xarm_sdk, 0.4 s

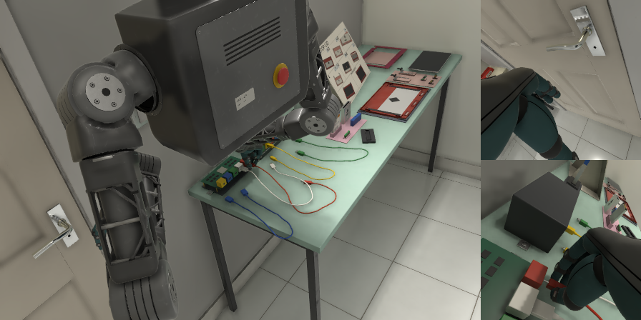R 348 -381 53, 6 -2 -100, 2 -100 2, 7, tips 14 34 124, 23 56 125, 6 56 125, -10 42 56. L 261 215 237, -1 0 -100, -58 -82 1, 96, tips 15 12 123, 21 -106 124, 4 -106 125, -13 -107 122. Base. Camera -534 493 949, 60 -56 -58, -74 -65 -14
right.set_servo_cartesian([347.5, -380.9, 52.9, 178.6, -3.5, 1.1])
right.set_gripper_position(61)
right.move_thumb(14.1, 34.2, 123.8)
right.move_index(22.9, 55.8, 125.3)
right.move_middle(6.2, 56.3, 124.7)
right.move_ring(-9.9, 42.4, 56.5)
left.set_servo_cartesian([261.5, 215.4, 237.0, 179.7, 0.1, -35.3])
left.set_gripper_position(850)
left.move_thumb(15.0, 12.0, 123.1)
left.move_index(21.1, -105.6, 124.2)
left.move_middle(4.0, -106.2, 125.3)
left.move_ring(-12.6, -106.9, 121.5)
base.move(0.0, 0.0, 0.0)

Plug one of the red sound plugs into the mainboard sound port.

right.set_servo_cartesian([356.9, -379.2, 53.8, 179.0, -3.8, 0.6])
right.set_gripper_position(0)
right.move_thumb(17.0, 63.2, 110.7)
right.move_index(20.9, 40.8, 118.3)
right.move_middle(5.2, 42.3, 117.7)
right.move_ring(-9.9, 41.6, 57.0)
left.set_servo_cartesian([262.2, 215.4, 237.2, 179.7, 0.1, -35.3])
